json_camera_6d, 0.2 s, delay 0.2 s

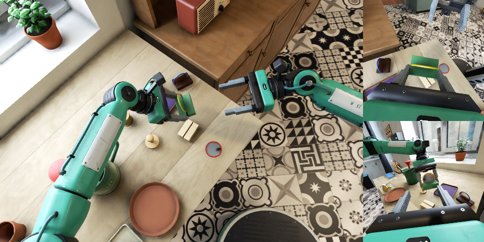R 130 -63 665, -96 21 19, -13 -92 37, 73. L -3 -44 730, 74 7 67, 25 90 -37, 69. Camera 816, -8 -37 -93
{"right": {"position": [0.130, -0.063, 0.665], "rotation": [-0.249, -0.329, -0.911, -0.127, -0.921, 0.367], "gripper": 0.073}, "left": {"position": [-0.003, -0.044, 0.730], "rotation": [0.627, -0.438, -0.645, 0.248, 0.896, -0.368], "gripper": 0.069}}

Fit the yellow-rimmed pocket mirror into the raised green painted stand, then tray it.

{"right": {"position": [0.140, -0.067, 0.663], "rotation": [-0.247, -0.330, -0.911, -0.130, -0.920, 0.368], "gripper": 0.073}, "left": {"position": [-0.055, -0.078, 0.760], "rotation": [0.627, -0.588, -0.511, 0.471, 0.809, -0.353], "gripper": 0.050}}
